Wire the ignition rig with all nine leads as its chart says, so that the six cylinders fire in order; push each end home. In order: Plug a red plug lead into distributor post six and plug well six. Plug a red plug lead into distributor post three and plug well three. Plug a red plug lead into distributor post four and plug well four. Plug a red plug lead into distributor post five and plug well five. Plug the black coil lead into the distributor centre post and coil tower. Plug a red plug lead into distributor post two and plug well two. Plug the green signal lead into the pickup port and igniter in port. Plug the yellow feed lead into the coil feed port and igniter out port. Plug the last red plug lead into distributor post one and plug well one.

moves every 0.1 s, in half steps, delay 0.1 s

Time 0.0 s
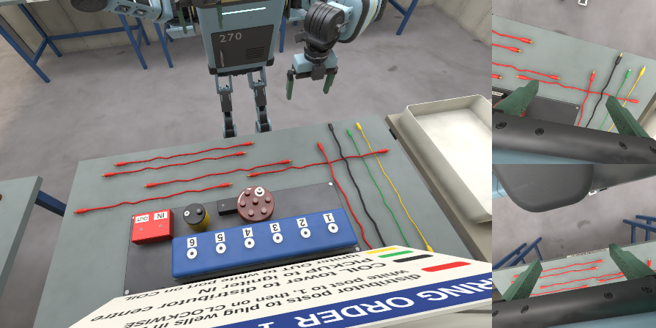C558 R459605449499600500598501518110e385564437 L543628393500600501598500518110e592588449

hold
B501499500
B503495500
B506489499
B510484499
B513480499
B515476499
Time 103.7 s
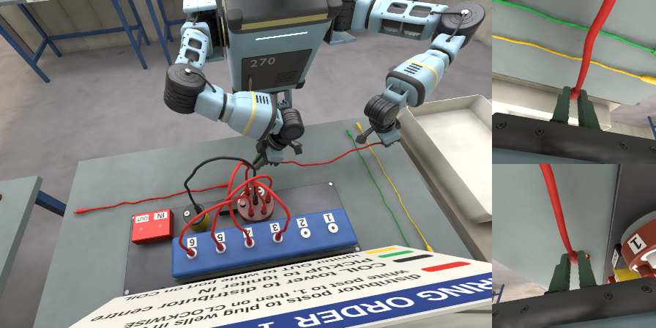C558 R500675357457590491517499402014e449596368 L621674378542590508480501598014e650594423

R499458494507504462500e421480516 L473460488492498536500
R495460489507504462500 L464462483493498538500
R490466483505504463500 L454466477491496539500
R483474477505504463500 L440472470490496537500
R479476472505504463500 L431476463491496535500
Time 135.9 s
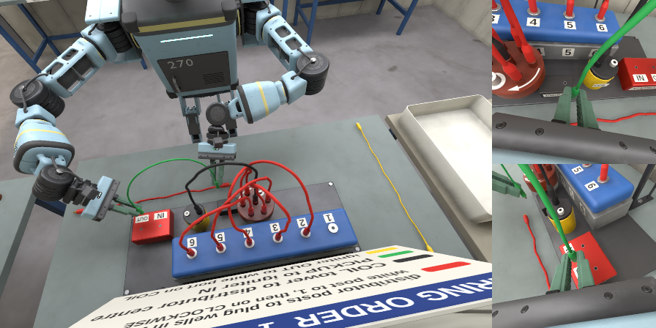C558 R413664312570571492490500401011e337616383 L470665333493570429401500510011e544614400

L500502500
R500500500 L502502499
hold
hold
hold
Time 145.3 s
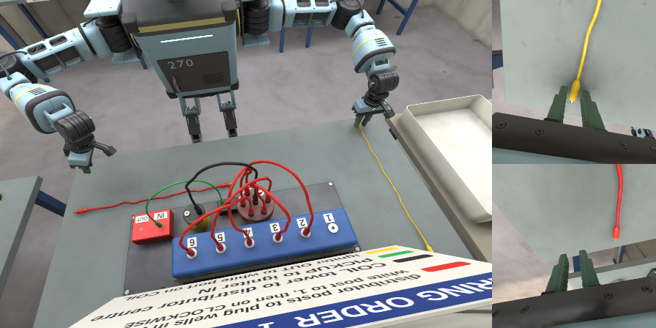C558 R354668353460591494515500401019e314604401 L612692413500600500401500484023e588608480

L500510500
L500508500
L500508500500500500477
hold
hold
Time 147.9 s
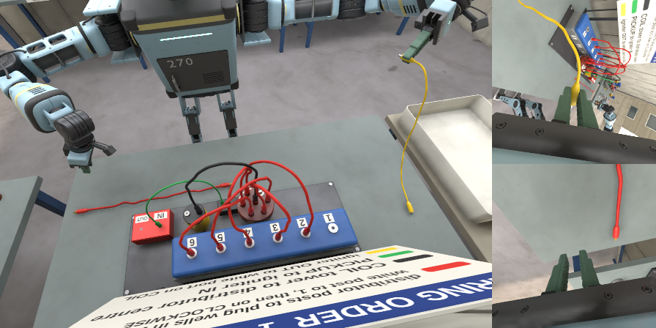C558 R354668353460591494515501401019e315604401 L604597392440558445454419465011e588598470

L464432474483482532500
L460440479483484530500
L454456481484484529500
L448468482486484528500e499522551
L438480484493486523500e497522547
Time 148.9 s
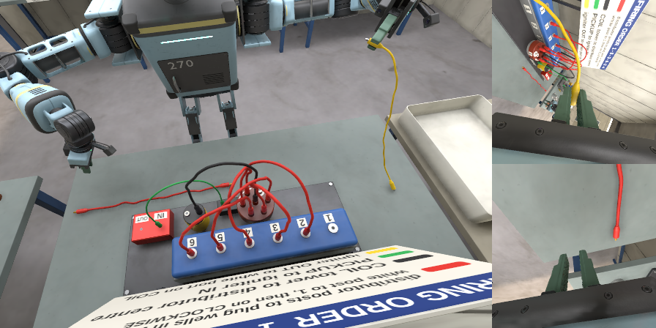C558 R354668353460591494515500401019e314605401 L567585383440539430490409459011e587603486

L396526498528500494500e504490480
L398528498527502492500
L400532497525502493500
L400538497522500495500
L401540499520500495500
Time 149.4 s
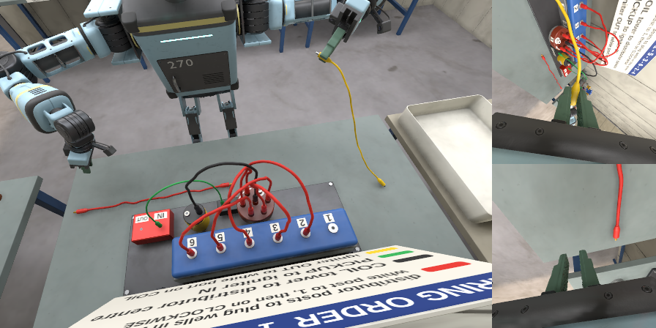C558 R354668353460591494515501401019e314605401 L539593383443558442484423438011e588600478

L403542498518500496500
Re500502500 L403542498518502496500e498480451
L403542498518502496500e496474443
L404542497515500495500
L404550497516500497500
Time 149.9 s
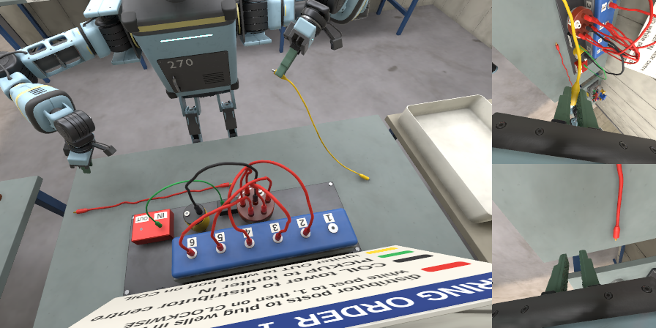C558 R354668353460591494515500401019e314605401 L512605382446570453481435426011e587595463

L407552498516500497500
L407554498516500497500
L409556497515500495500e472478414
L409558497515500495500e468478414
L411556498514500496500e458482411
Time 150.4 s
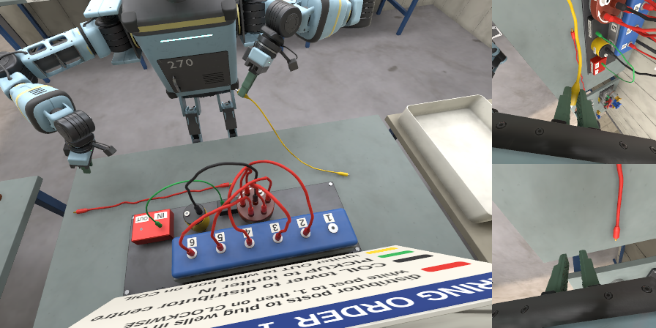C558 R354668353460591494515501401019e314605401 L486620382448578465478448417011e580590440

L411558498514500498500e451490410
L413562497514500498500e445496411
L415562496514500496500
L418568497514500496500
L419570499514500498500
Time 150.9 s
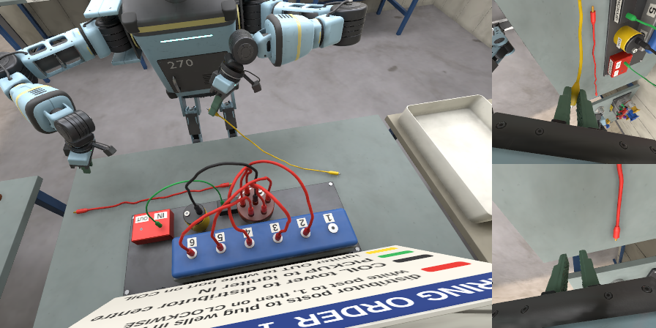C558 R354668353460591494515501401019e314605401 L462638381451584476476461411011e563590415

L420572498514500498500
L422570498514500496500e423524436
L422572498514502496500e419526442
L425574499512502497500
L429580499514500496500
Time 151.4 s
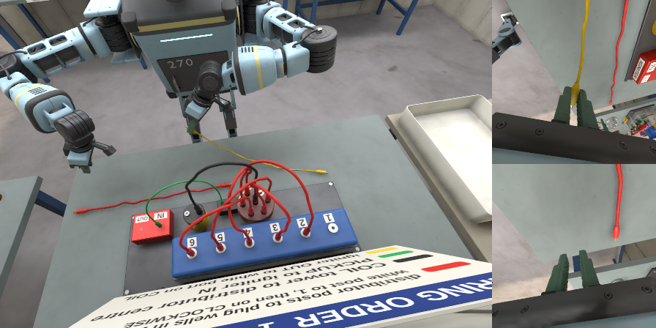C558 R354668353460591494515501401019e314605401 L441658381454588488474474407011e541598398

L434580499514500498500
L436582498516500497500
L438584499515500495500e424550477
L440582498514500496500e425548485
L445574499512500497500
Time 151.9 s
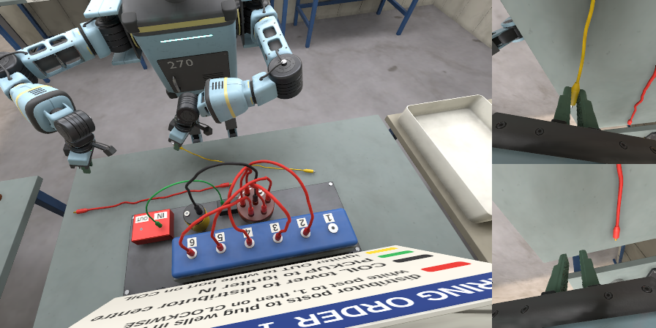C558 R354668353460591494516501401019e314605401 L423681381458591502474490404011e520613391

L453562499506500499500
L465550500504500500500
L482526499
hold
hold
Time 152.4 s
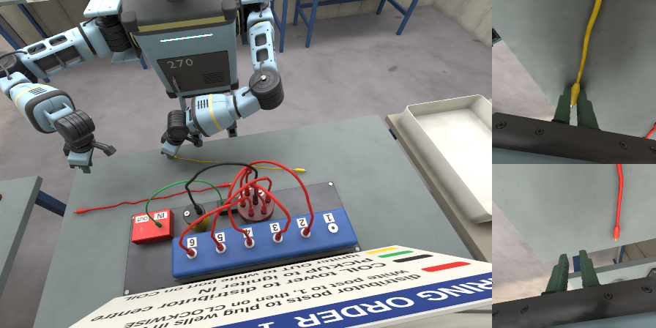C558 R354668353460591494516500401019e314605401 L415691380459591505473494404011e510620391

L498504501
L500500500
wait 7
L500500500500500500510
L500500500500500500507
hold
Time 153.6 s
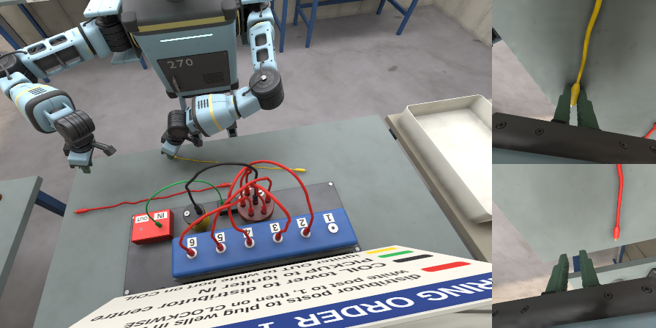C558 R354668353460591494515500401019e314605401 L416691380459591506473494404021e511620391

L502488499500504500500
R503500501 L506470499500510500500
R507500501 L515466500500518500500
R511502504 L524476500500526500500
R511502504500502500500 L530486499499534498500
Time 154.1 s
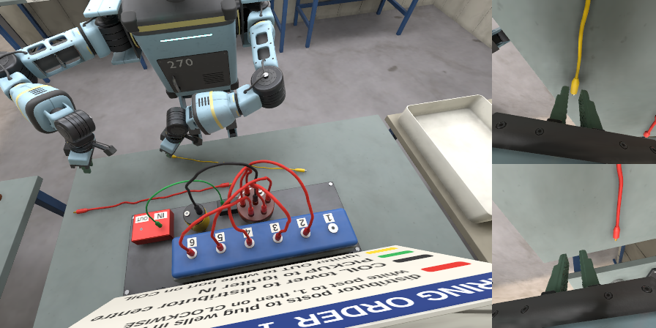C558 R355668353460591494515500401019e315605401 L418686380459591510464493407018e514617391

R511502504 L532492499499536498500
R509502505 L530494498499536498500
R509502505500502500500 L530494499500538500500
R511502504 L532494499502538499500
R511504506 L534494498501538497500
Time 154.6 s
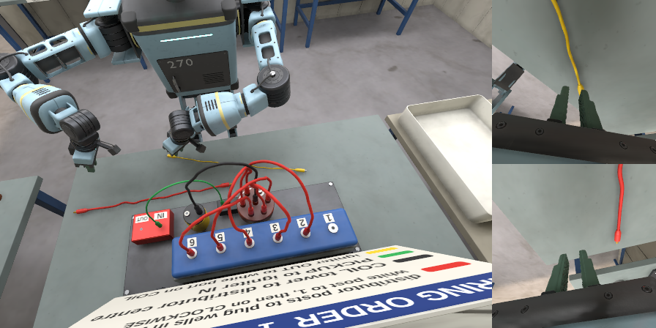C558 R358668355460591495514500401019e316605399 L426683380466591522434493425018e517618391

R511504506500502500500 L534494498499538498500
R511502506 L537494499499538498500
R516502506 L542496496499536498500
R519504507500502500500 L544496496499536498500
R519504509 L547496497499538498500
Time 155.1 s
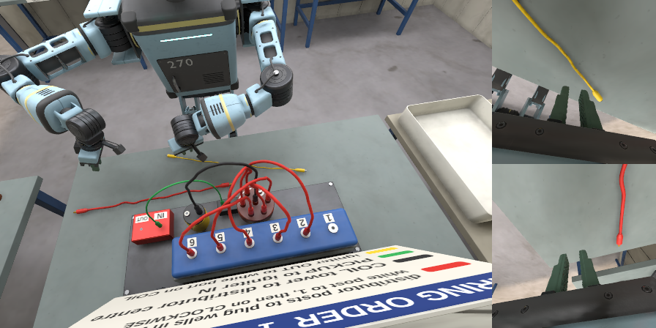C558 R361669356460591495513500401019e318606397 L437682379477592532412494453018e519617392

R520504511500504500500 L550496495499538498500
R522504510 L550496495500538500500
R521504508500502500500 L550496495500538500500
R520504511500502500500 L551496492499536498500
R521504513500504500500 L551496492501536497500
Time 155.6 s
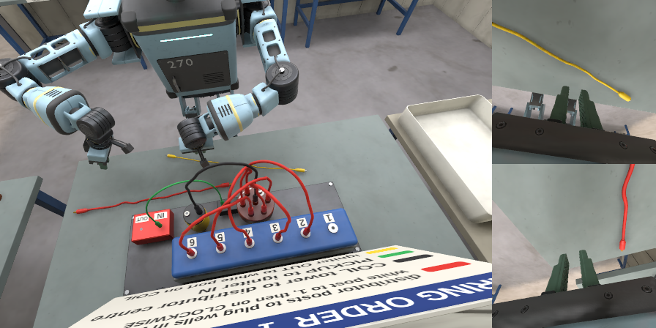C558 R367670359460591496510500401019e321607394 L451681378490592538401494487018e523615392

R523504512500504500500 L552498494501538497500
R525506511500504500500 L557498494499538498500
R527506512 L560498493499538498500
R529504511500504500500 L559498491499538498500
R530504513 L559498491499536498500
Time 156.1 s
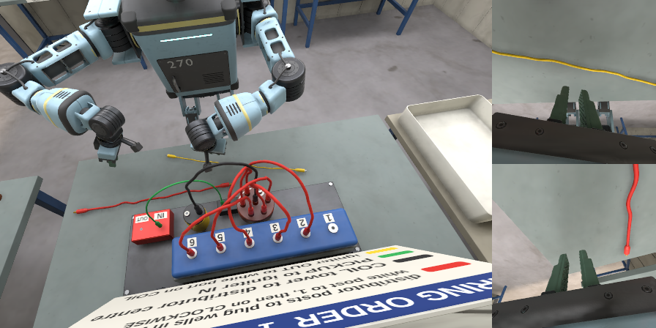C558 R374672362459591497507500400019e326608390 L466680376505592538403496523018e528613393

R528506514500504500500 L561498490499536498500
R528506514500504500500 L561498490499538498500
R530506513500504500500e523498483 L561498490499538498500
R533506514500504500500e524492480 L563498489499538498500
R533504514500504500500e530488480 L565498488501538497500
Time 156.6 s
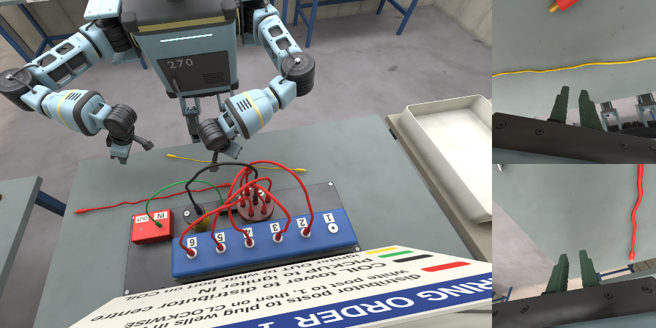C558 R382673366459591498503499400019e332608385 L483679373519593533417497556018e536610396

R533506516500504500500e529488481 L565500488501536497500
R533504516500504500500 L565498488499536498500
R533508516500504500500 L566500490499538498500
R535506515500504500500e534502483 L567496488499538498500
R536506517502506499500e536486482 L567498488500536500500
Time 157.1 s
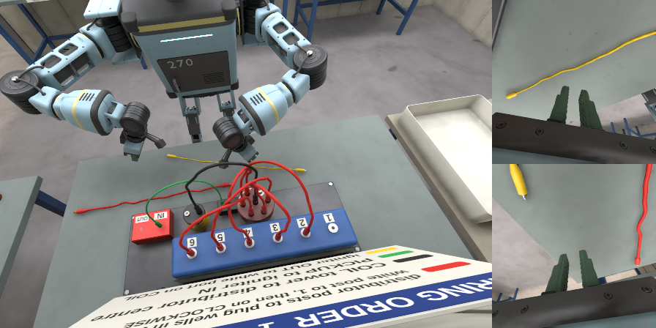C558 R392675370459591500499499400019e340607380 L501679370531592523442499582018e545607400

R535504515e536486482 L567500488500536500500
R536504517500504500500e535498484 L568500485499538498500e537484523
R536506517500506500500e535506484 L566498486499538498500e536482526
R538504516500506500500 L568494485499538498500
R537508519500504500500 L569500487501538497500
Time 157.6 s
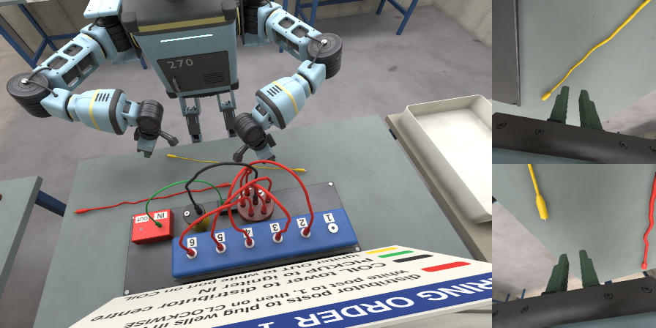C558 R401676374459591502494500400019e350606375 L520678366538592510474500597018e556603407

R539504518500504500500 L568496485499538498500
R538506516500506500500 L569496487499536498500
R538506516500506500500 L569498487499536498500
R539506518500504500500 L566498486499536498500
R528504514 L548498489500528500500
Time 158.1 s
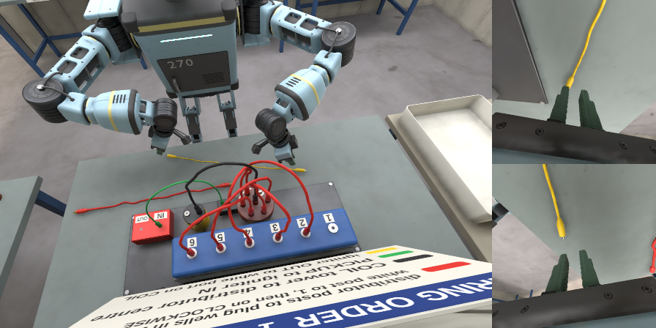C558 R412678379459591504489500401019e361609372 L538678362540591496510500600018e567601417

R511502506500502500500 L520500495
L502500499
hold
hold
hold
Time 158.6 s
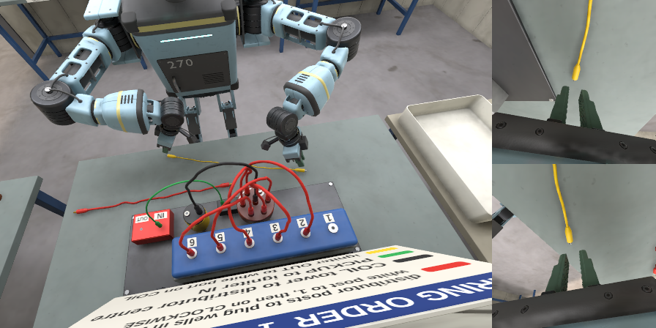C558 R415678380459591504488500401019e362610372 L543678361540592492519500598018e568601419

R501512502501504513500e531492495 L502512499498500486500
R499526503505508526500e559488491 L504526498496498471500
R501532502505510531500e573492491 L504532498494498468500
R501530502505510531500e572498494 L504530498494496468500
R500528504506508528500e569500497 L504526498495498469500
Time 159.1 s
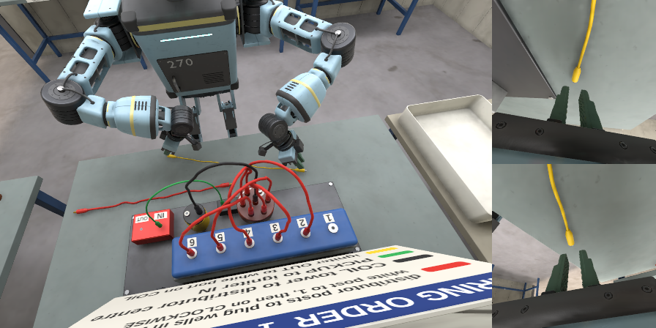C558 R415684381443582510482500402019e376608370 L544683361557582490517500599018e561604412

R499526503505508526500e562502501 L502524499495498474500
R500524500503506516500e543508503 L500522500496498482500
R500522500501502506500 L500522500
R500520500 L500520500
R501518502 L500518500
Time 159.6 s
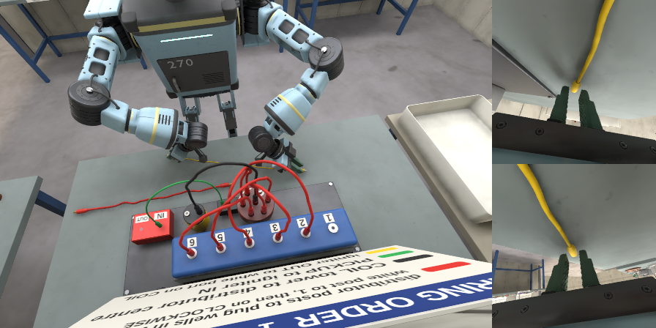C558 R414690381431571516478500403019e386610370 L544690361570571489516500599018e555609407

R501510502 L500510500
L500504500
R500504500500500500481 L500504500500500500482
hold
hold
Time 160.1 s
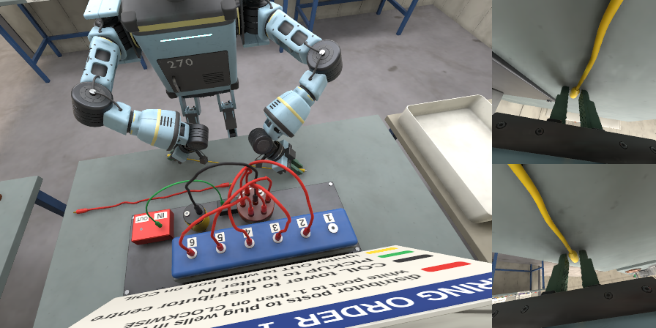C558 R415692382431571516478500403011e387611371 L544691361570570489515500599011e555610407

hold
hold
hold
R504472494497498488500 L495474498501500513500
R507442492494498476500 L488444499503500525500
R509432496493498470500 L487432501501496532500
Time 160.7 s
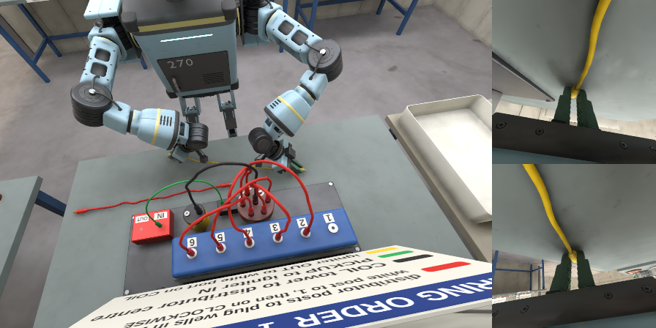C558 R415688381435575514479500402011e382606370 L543687360566574490515500599011e559605409

R506444499493498470500 L486444504502492534500
R505454496492496468500 L486454502504488533500
R506460493494496468500 L485462500504488533500e522478525
R504462494496496467500 L484464498502488534500
R504462494493498466500 L485462500500486535500
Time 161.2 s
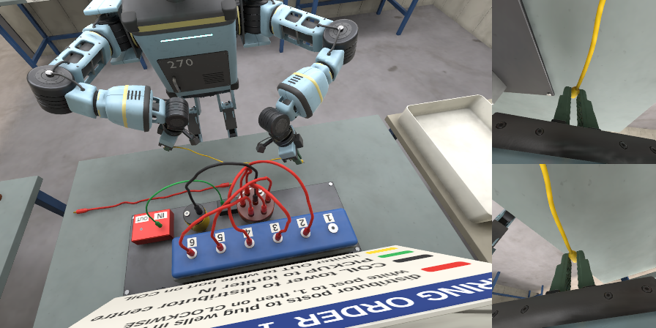C558 R417674380461592507481500402011e364596372 L539673361540592496506501600011e567599418

R504464494493498466500 L483464501500486533500
R503468492494496468500 L478470499500484533500
R502476490495498469500 L472476497499482531500
R501482488496498471500e443496524 L470482496495480528500
R501486487497498473500 L464488494493478527500
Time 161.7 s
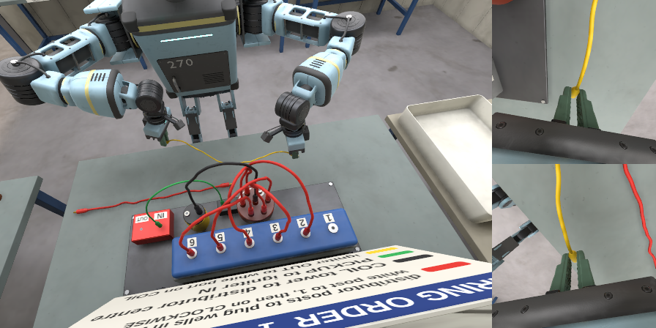C558 R418665378491600501483499401011e346593378 L533665361510599499490502599011e571598423

R500490485497498473500 L460492494493476527500
R500492485497498473500 L460494494493476527500
R500490485496498471500 L459490492493476527500
R500490485494500472500 L462490493493476527500
R498490486495500474500 L462490493492478526500
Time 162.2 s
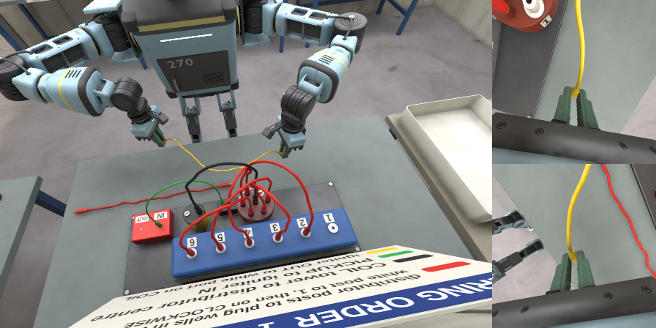C558 R418662373517599497485500401011e331597386 L522662359485599492467503594011e574601427

R500488485497498473500 L461490491492478526500
R500490485497498475500 L464490492492478526500e508504514
R500494489497500484500 L478494495495486518500
L493498499
R500500500
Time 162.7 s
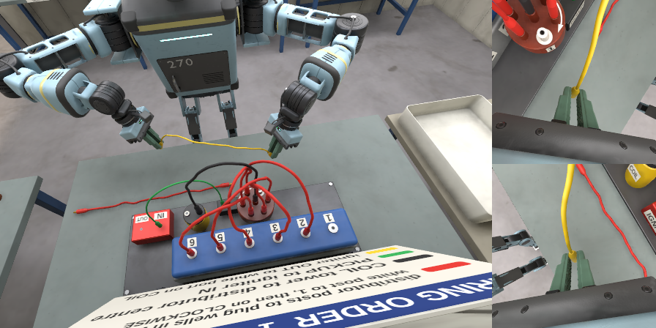C558 R418660370536593494485499401011e323600392 L514660357469593482451500587011e575602429

hold
hold
hold
hold
R498502501 L498500501
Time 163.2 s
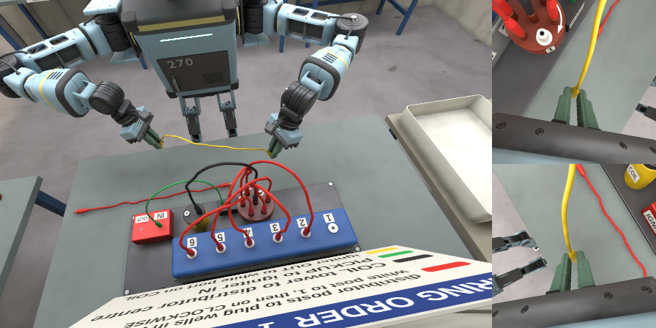C558 R418660370536593494485499401011e323600392 L514660357468593482451500587011e576602429

hold
hold
hold
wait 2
B501497500
B502490500
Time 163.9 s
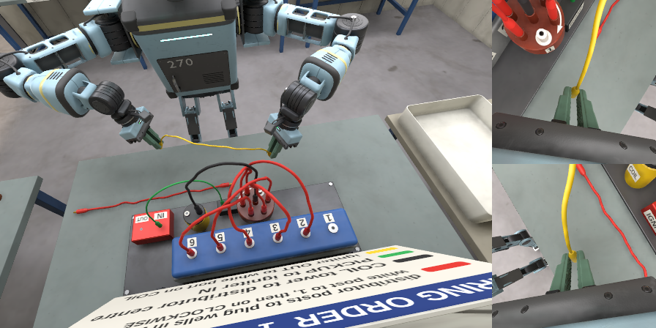C558 R417660370536593494485499401011e323600392 L514660357468593482451500587011e575602429

R499500498 B504482500
L495500498 B506476500
B507472501
B508469501
B508468501
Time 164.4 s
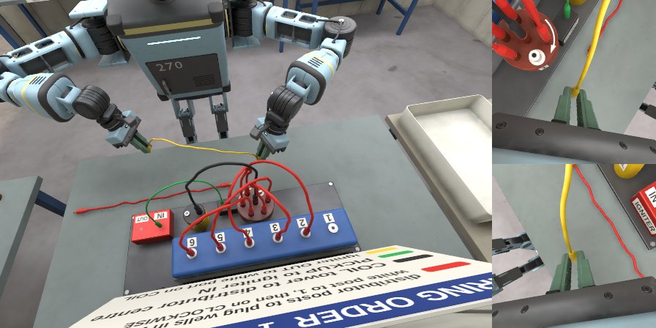C558 R405660365536593494486499401011e310600387 L501660352469593482451500587011e563602424

B508469500
B507471500
B506476500
B504482501
B503489500
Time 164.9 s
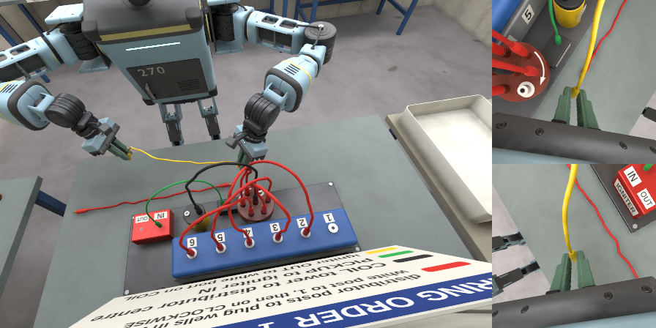C558 R391660359536593494486499401011e297600381 L487660346469593482451500587011e549602418

hold
hold
hold
hold
hold
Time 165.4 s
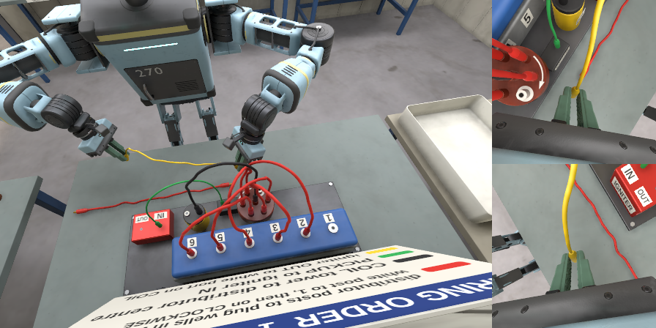C558 R391660359536593494486499401011e296600380 L487660346468593482451500587011e548602418

hold
hold
hold
R500500489499500498500 L472500486496486502500
R501500478500500496500 L445502474493470503500
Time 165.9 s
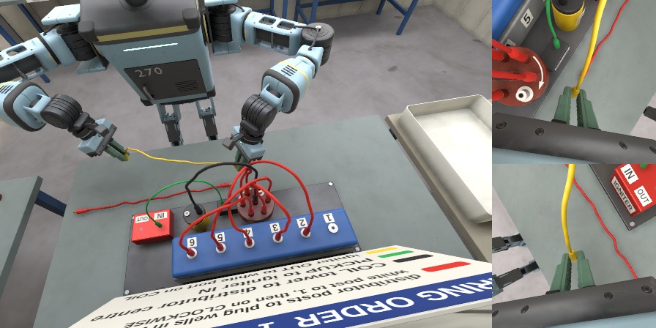C558 R390660358536593494486499401011e296600380 L484660345469593480447501585011e547602417

R500502471501498493500 L436502470490466502500
R502502471499498494500 L440500468488466503500
R503502468499500494500 L445498470488464503500
R504502465499500492500 L448498473489464505500
R503502463498498490500 L453498473489466505500e468494464
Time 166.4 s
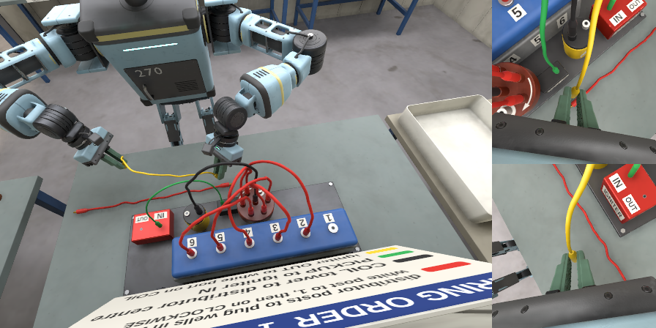C558 R391661349542591494486500401011e296602380 L468660337476589462422506563011e540602407

R505504463498498490500 L455496472490466502500
R507504462499500492500 L457494473490464502500
R506504460500500491500 L460496474489464505500
R508502459500500489500 L463494475489466505500
R509502457497500488500 L463492477488466503500
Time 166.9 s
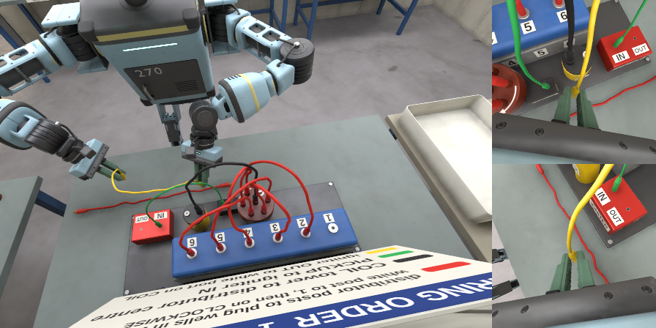C558 R392662338550586494487500401011e297606379 L457659329488584447406508534011e529603396

R506504456498500490500e511506491 L464490479488464503500
R506504456498498490500e513506490 L467490480489464505500
R511502456497498488500e513510490 L469490479489466505500
R511502456499500487500 L469490481488466503500
R508502455499500487500 L471492484490466502500
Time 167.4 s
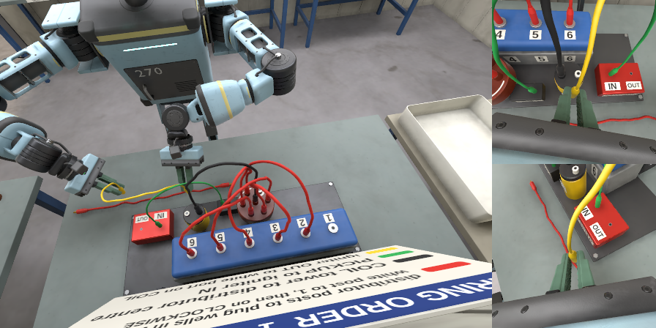C558 R395663326559581493488500401011e301608376 L447656324505578438400506500011e515604387

R509500452499500487500 L472488486490466502500e442498473
R510502454499500487500 L475490487491466504500e441496476
R512502453497498488500 L475488487489466505500
R510504454497498488500 L475490487488466503500
R509502457499500487500 L475490489490468502500
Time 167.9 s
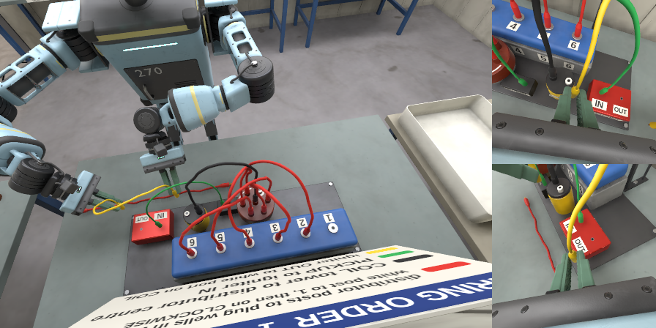C558 R398663313568573493490500401011e307614372 L440653320523572435405501468011e499605381

R505502472 L484494494494480501500
R502500490499500498500
hold
hold
hold
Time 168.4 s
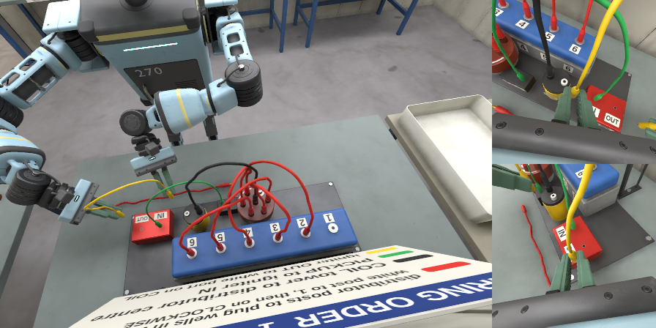C558 R398664310570571493490500401011e309615371 L438653319529570435409500459011e494605380

hold
hold
hold
hold
hold
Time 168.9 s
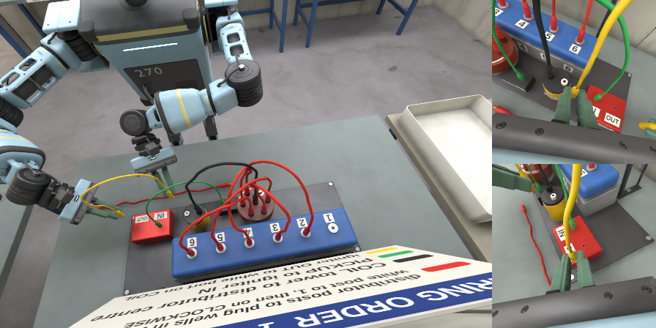C558 R398664310570571493490500401011e309615371 L438653319529570435409500460011e494605380

hold
R518508486499500498500 L521508488
R535518471499500494500 L540518476501498502500
R546526471 L543526468
R543530479 L533528466500500500500
R528528490 L518528477
